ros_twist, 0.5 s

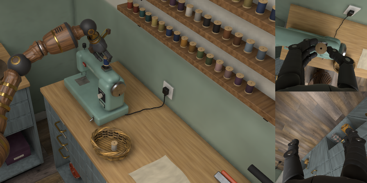R 699 -236 844, 0 0 -100, 0 100 0, 126, tips 0 -75 145, 23 74 147, 0 74 147, -23 74 147. L 413 840 1228, 25 35 -90, 82 -57 0, 28, tips 0 23 145, 23 -18 146, 0 -22 147, -23 -18 146. Camera 766 -541 2202, -10 76 -64, 98 17 5

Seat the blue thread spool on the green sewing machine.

right_twist: {linear: {x: 0.000, y: 0.000, z: 0.000}, angular: {x: 0.00, y: 0.00, z: 0.00}}
right_gripper: {position: 0.126}
right_thumb: {thumb_x: 0.000, thumb_y: 0.000, thumb_z: 0.000}
right_index: {index_x: 0.000, index_y: 0.000, index_z: 0.000}
right_middle: {middle_x: 0.000, middle_y: 0.000, middle_z: 0.000}
right_ring: {ring_x: 0.000, ring_y: 0.000, ring_z: 0.000}
left_twist: {linear: {x: -0.001, y: 0.002, z: -0.003}, angular: {x: 0.00, y: 0.00, z: 0.00}}
left_gripper: {position: 0.013}
left_thumb: {thumb_x: 0.000, thumb_y: 0.000, thumb_z: 0.000}
left_index: {index_x: 0.000, index_y: 0.003, index_z: 0.000}
left_middle: {middle_x: 0.000, middle_y: 0.000, middle_z: 0.000}
left_ring: {ring_x: 0.000, ring_y: -0.001, ring_z: 0.000}
